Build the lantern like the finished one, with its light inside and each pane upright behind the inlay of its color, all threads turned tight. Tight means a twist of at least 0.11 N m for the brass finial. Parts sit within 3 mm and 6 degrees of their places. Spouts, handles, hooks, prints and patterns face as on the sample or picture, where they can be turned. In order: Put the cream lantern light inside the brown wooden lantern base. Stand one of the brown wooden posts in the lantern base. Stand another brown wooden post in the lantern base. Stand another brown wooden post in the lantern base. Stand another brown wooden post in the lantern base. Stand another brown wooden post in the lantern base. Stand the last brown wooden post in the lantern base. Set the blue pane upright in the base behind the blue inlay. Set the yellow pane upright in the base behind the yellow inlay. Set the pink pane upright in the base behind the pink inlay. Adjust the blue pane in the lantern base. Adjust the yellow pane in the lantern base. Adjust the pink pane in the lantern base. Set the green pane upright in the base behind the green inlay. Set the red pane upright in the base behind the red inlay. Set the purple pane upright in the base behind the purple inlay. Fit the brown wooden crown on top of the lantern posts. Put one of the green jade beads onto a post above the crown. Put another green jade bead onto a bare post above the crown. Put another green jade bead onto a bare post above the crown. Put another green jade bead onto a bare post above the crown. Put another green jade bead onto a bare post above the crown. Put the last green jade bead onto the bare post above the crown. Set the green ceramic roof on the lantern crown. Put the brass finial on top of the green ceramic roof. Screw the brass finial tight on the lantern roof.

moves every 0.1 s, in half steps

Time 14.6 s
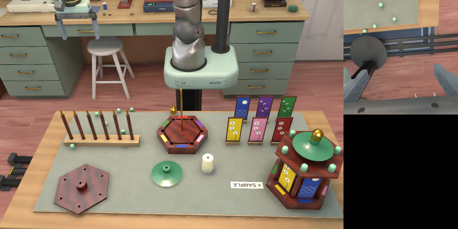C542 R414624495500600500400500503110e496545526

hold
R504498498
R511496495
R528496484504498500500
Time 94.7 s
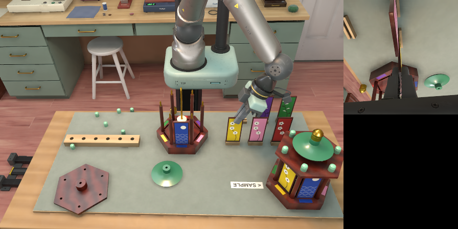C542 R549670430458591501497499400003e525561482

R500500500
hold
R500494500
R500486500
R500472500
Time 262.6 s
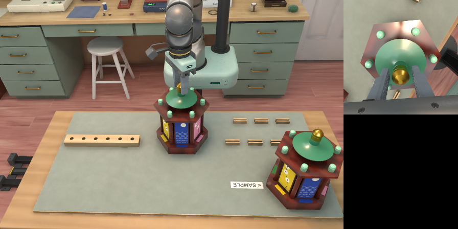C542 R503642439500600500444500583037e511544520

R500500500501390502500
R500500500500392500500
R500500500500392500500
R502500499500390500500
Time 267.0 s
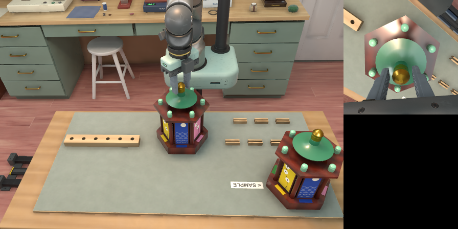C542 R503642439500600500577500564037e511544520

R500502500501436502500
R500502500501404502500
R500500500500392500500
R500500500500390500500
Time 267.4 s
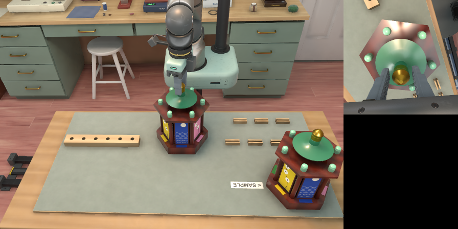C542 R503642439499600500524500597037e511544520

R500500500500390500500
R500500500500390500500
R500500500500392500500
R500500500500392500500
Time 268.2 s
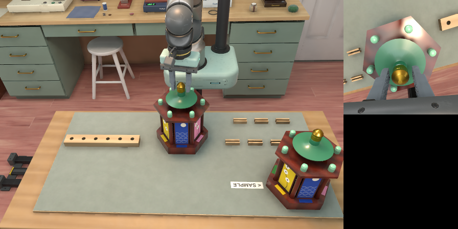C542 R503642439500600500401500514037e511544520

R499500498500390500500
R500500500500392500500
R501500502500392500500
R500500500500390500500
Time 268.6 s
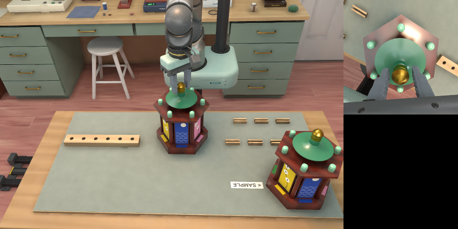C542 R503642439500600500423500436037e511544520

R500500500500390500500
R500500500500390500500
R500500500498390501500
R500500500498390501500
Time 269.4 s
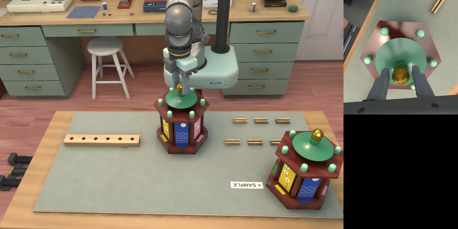C542 R503642439501600500561500420037e510544520

hold
R500500500
R500500500500504500492
R500500500500518500500
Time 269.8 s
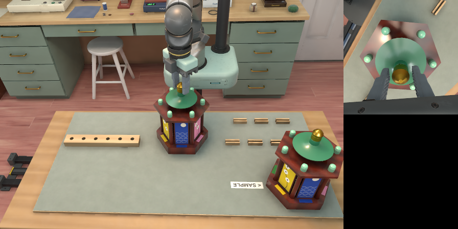C542 R503642439501600500561500421030e510544520

R500500500500536500492
R500500500500568500500
R500500500500596500492
R500500500500606500500
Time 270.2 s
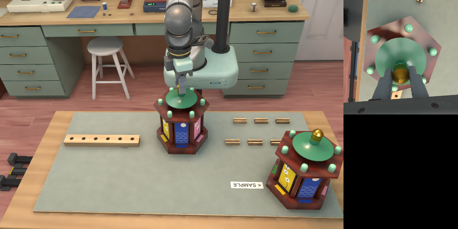C542 R503642439500600500517500401026e510544520

R500500500500608500500
R500500500500610500500
R502500499500610500500
R502500499500610500500
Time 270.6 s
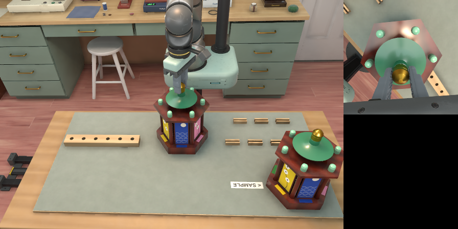C542 R503642439500600499438500421026e511544520

R499500498500610500500
R499500498500610500500
R499500498500610500500
R499500498500608500500
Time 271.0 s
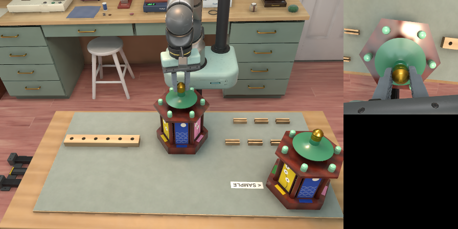C542 R503642439500600500400500494026e511544520

R499500498500608500500
R499500498500610500500
R499500498500610500500
R499498498500610500500
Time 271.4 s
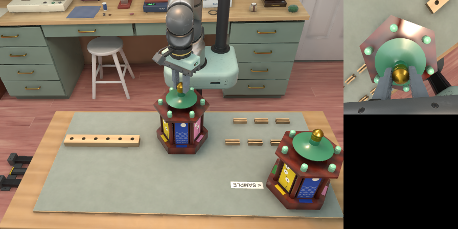C542 R504642439499600500428500569026e511544520

R499498498500610500500
R497498499500610500500
R497498499500610500500
R497498499500610500500
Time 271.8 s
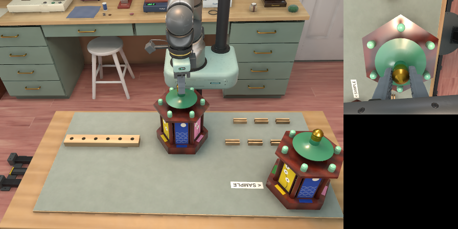C542 R504643439500600500504500600026e511544520

R498498501500610500500
R498498501500610500500
R498498501500600500511
R498500501500546500500
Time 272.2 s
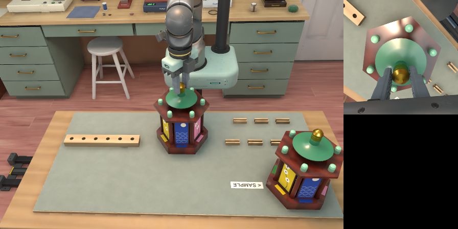C542 R503642439500600500575500566038e511544520

R500500500500486500500
R500502500500436500500
R500502500500404500500
R500500500500392500500
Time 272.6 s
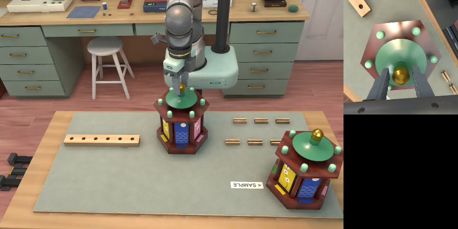C542 R503643439500600500544500590037e511544520

R500500500500390500500
R500500500500390500500
R500500500500390500500
R500500500500390500500
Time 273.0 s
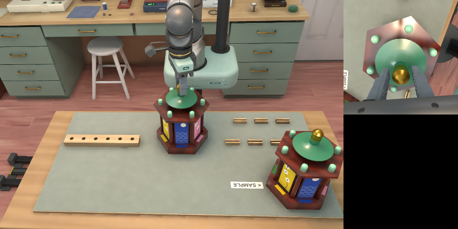C542 R503643439500600500462500593037e511544520

R500500500500390500500
R500500500500390500500
R500500500500390500500
R500500500500392500500
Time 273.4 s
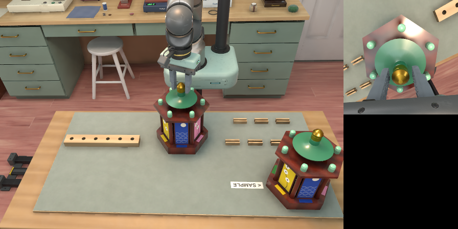C542 R503643439500600500406500534037e511544520

R500500500500392500500
R500500500500390500500
R500500500500390500500
R500500500500390500500
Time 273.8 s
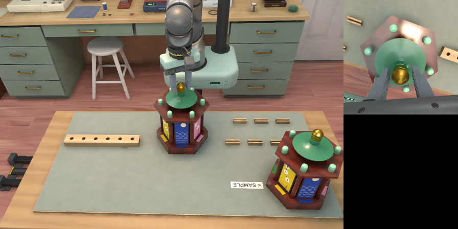C542 R503643439500600500412500453037e511544520

R500500500500390500500
R500500500500390500500
R500500500500392500500
R500500500500390500500
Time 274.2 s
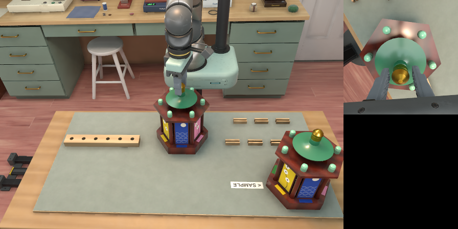C542 R503643439501600500475500403037e510544520

R502500499498390501500
R500500500498390501500
R498500501500398500500
R500500500500438500500
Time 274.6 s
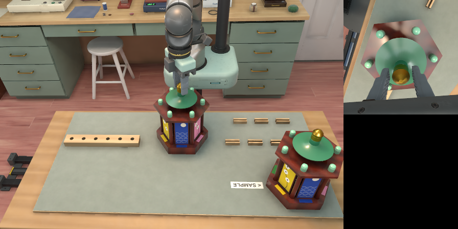C542 R503643439500600500554500416037e510544520

R502500499500478500500
hold
hold
R500500500500518500492
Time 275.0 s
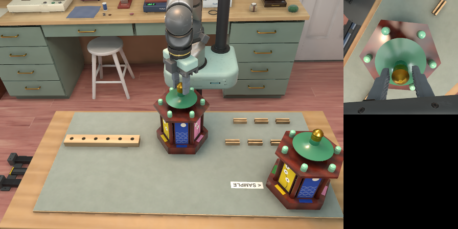C542 R503643439500600500562500422037e510544520

R500500500500540500500
R500500500500568500492
R500500500500592500500
R500500500500604500500
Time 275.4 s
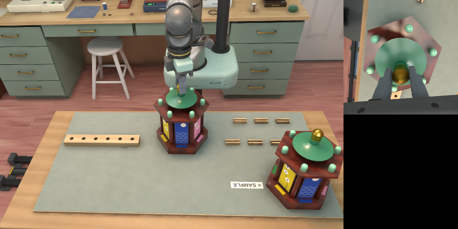C542 R503643439500600500518500402026e510544520

R500500500500608500500
R500500500500608500492
R500500500500608500500
R500500500500608500500
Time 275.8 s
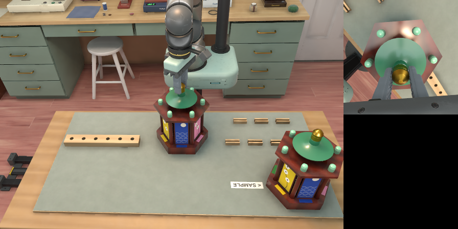C542 R503643439500600500440500420026e510544520

R500500500500606500500
R500498500500606500500
R499498498500608500500
R499498498500608500500
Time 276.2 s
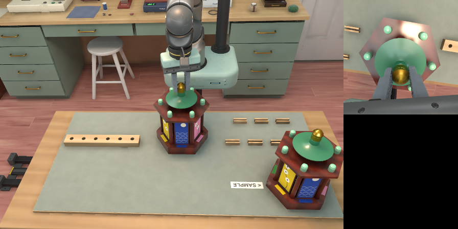C542 R503643439500600500401500489026e511544520

R499498498500606500500
R499498498500606500500
R499498498500608500500
R499498498500608500500
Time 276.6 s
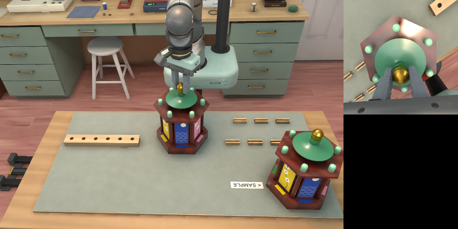C542 R503643439500600500423500564026e511544520

R499498498500608500500
R499498498500608500500
R500498500500610500500
R500498500500610500500
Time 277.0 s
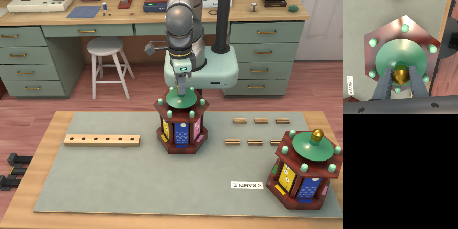C542 R503643439500600500494500600027e511544520

R500498500500608500500
R500500500500610500500
R500500500500604500500
R500500500500576500500
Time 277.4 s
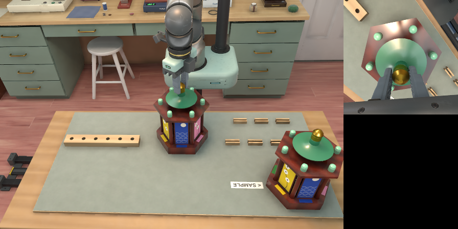C542 R503643439500600501568499574027e511544520

R500500500500544500500
R500500500500520500500
hold
hold
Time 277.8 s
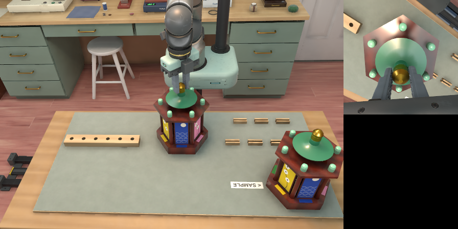C542 R503643439501600500581499559026e511544520

R500500500500502500518
hold
hold
hold
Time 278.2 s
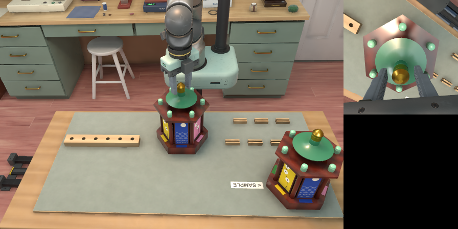C542 R503643439501600500581499558044e511544520

R498498501
R498488501
R500476500500500500509
R500456500
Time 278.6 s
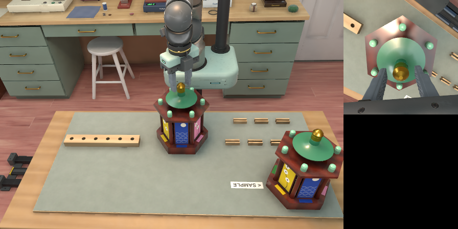C542 R503639439501600501581499558054e511544521

R500436500500500500515
R500426500
R502426499501500502507
R500428500
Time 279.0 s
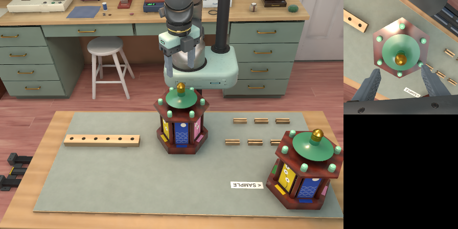C542 R503623439500600501581500558068e511543526

R500432500500500500500
R500448500
R500468500
R500486500
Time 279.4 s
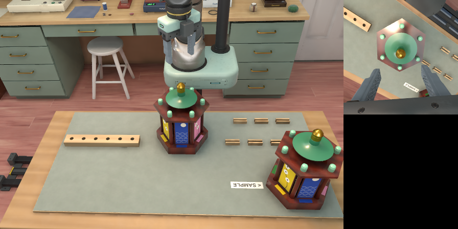C542 R503613439500600500581500558068e511543528

R500496500500500500503
hold
hold
hold
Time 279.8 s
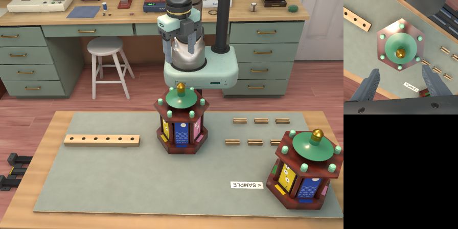C542 R503612439500600500581500558071e511543528

hold
hold
hold
hold
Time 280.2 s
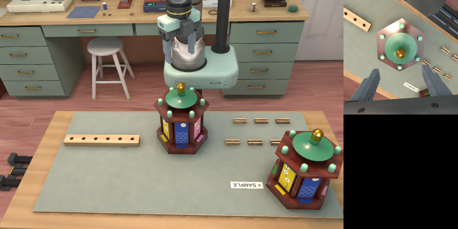C542 R503612439500600500581500558071e511543528

hold
